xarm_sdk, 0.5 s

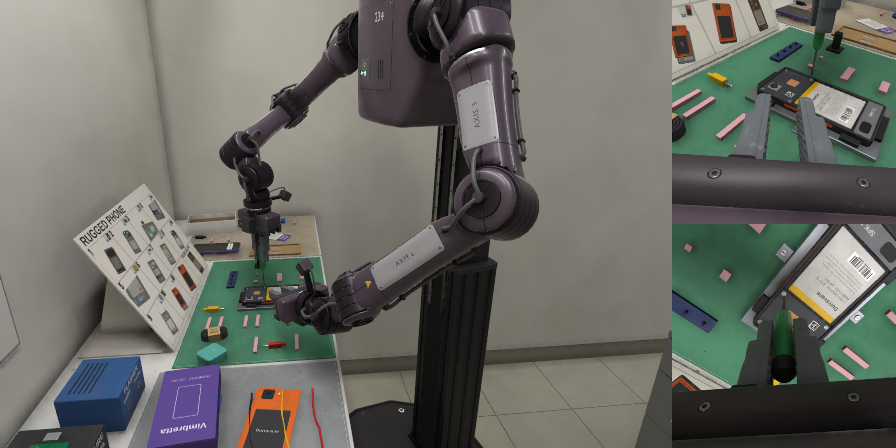R 365 -164 109, 0 0 -100, -53 85 0, 14. L 354 6 90, 31 -93 -21, -95 -31 0, 20. Base. Camera 504 862 562, -30 -89 -34, -95 32 0
right.set_servo_cartesian([364.9, -164.2, 109.4, 179.8, 0.1, -147.9])
right.set_gripper_position(108)
left.set_servo_cartesian([354.4, 6.4, 90.2, 178.7, -78.1, -70.5])
left.set_gripper_position(154)
base.move(0.0, 0.0, 0.0)

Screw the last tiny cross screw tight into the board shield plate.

right.set_servo_cartesian([362.6, -162.3, 112.0, 180.3, 0.1, -89.7])
right.set_gripper_position(0)
left.set_servo_cartesian([354.2, 6.3, 90.2, 178.8, -78.1, -70.5])
